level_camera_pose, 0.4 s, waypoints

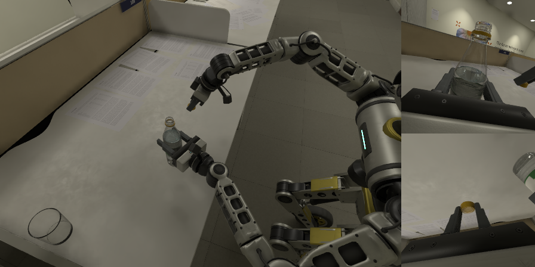R -27 541 623, -46 87 15, -32 -1 -95, 30. L -101 543 463, -76 -6 65, 65 -1 76, 57. Camera 1442, 1 75 66, 100 -1 0
R493635406454587515468499405030 L475636366424494565565499576057

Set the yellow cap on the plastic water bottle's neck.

R512604401457588523453500412018 L503634387444493583583499556052
